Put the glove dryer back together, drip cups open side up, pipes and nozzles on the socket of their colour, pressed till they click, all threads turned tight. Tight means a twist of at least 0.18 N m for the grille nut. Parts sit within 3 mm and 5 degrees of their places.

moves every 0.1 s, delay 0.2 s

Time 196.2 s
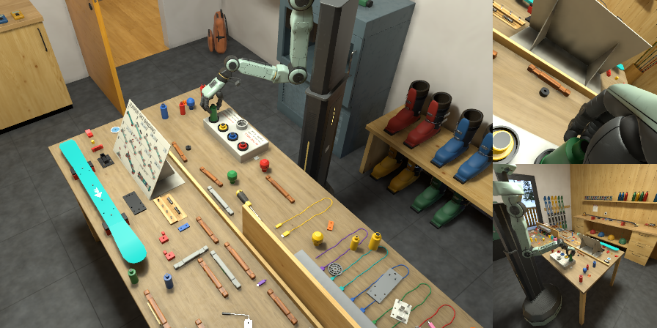C545 R453837686500600500410500456028t519531648i531577649m507578649r487551568e562796709

hold
Rt502523494i498490497m500490496
R499499500t500499500i500499500m500499500
Ri500501500m500501500
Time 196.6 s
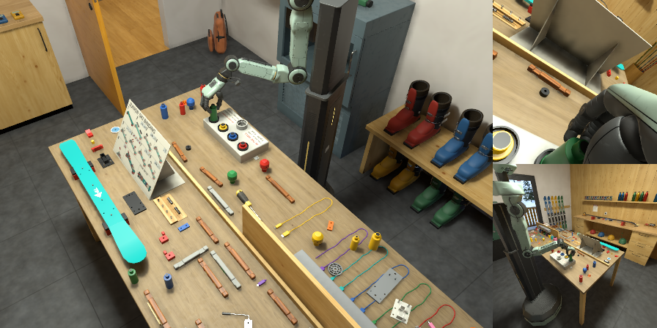C545 R453837686500600500410500456028t519530648i531578650m507578650r487551568e562796709

R500500501
Rt500501500i500501500m500501500
Rt500500499i500501500m500501500
R500500500t500496500i500505500m500505500r500500501
Rt500494500i499510500m500509500r500498506
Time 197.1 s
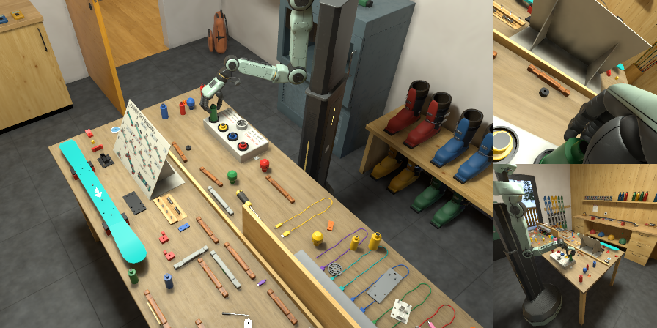C545 R453836686500600500410500456033t519527649i532580650m507580650r487551568e562796709

Rt500493500i499511500m501510500r500497508
Rt500496500i500506500m501506500r500498508
Rt500499500i500502500r500499506
Rr500500504
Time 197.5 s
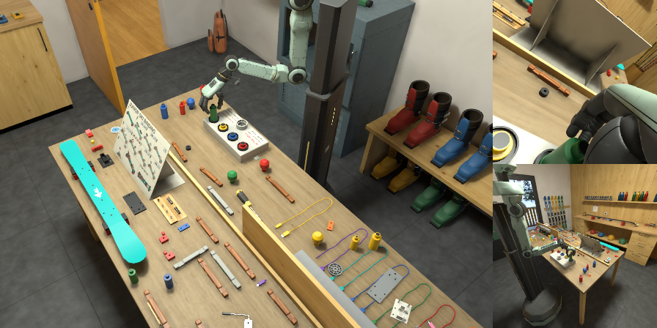C545 R452836686500600500410500456051t519521648i531591650m508590650r487548575e562796709

R500498500t501501500
R500490500
R500480501
R497470503
